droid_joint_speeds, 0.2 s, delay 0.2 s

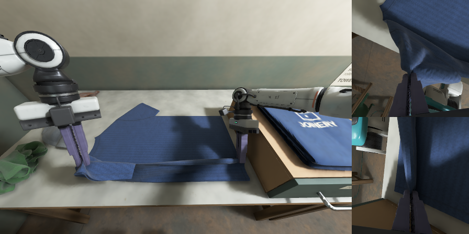R joints 95 35 -121 73 -55 99 -59, 386 -268 835, -65 0 -76, 76 1 -65, 4. L joints 120 56 -110 115 126 -101 91, 303 251 987, -38 0 -92, 51 -83 -22, 4. Torso joints 316. Base. Head 0 43. Camera 153 0 1290, 73 0 -68, 0 -100 0

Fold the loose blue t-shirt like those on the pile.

[0.00, 0.00, 0.00, 0.00, 0.00, 0.00, 0.00, 1.00, 0.01, 0.01, 0.00, 0.01, 0.00, 0.00, 0.00, 1.00, 0.000, 0.000, 0.000, 0.00, 0.00, 0.00]
